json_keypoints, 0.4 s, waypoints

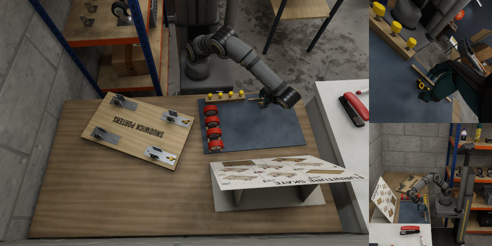R 329 289 45, 0 -1 -100, -100 -3 0, 42, tips 13 12 105, 20 66 106, 5 67 105. Base. Camera 842 -33 890, -44 -4 -90, 1 100 -5
{"arm": {"points": [328.5, 289.6, 165.3, 359.7, 290.0, 45.3, 298.0, 287.9, 45.2], "thumb": [12.6, 12.0, 104.6], "index": [19.8, 66.2, 105.5], "middle": [5.4, 66.7, 105.2]}, "base": [0.0, 0.0, 0.000]}

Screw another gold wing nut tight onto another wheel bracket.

{"arm": {"points": [328.4, 287.2, 144.6, 353.8, 288.3, 24.6, 302.7, 286.5, 24.7], "thumb": [12.6, 17.0, 104.6], "index": [19.8, 61.2, 105.5], "middle": [5.4, 61.7, 105.2]}, "base": [0.0, 0.1, 0.000]}
